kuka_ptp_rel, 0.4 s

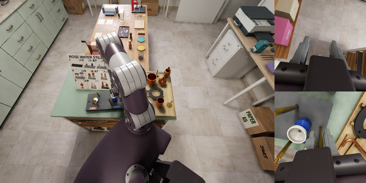R joints 27 27 49 103 1 -5 0, 325 -325 92, 9 -5 -99, -46 -89 0, 23. L joints 35 4 46 128 0 -42 1, 355 393 245, 58 40 -71, 58 -82 1, 52. Torso joints 834. Base. Head -55 60. Camera -20 -55 874, 28 -41 -86, -82 -57 0

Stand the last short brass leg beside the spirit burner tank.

R: PTP_REL {A1 0.09, A2 -2.66, A3 -0.84, A4 2.00, A5 -0.02, A6 1.48, A7 -0.07}
L: PTP_REL {A1 0.12, A2 0.00, A3 0.05, A4 0.00, A5 -0.15, A6 -0.07, A7 0.04}
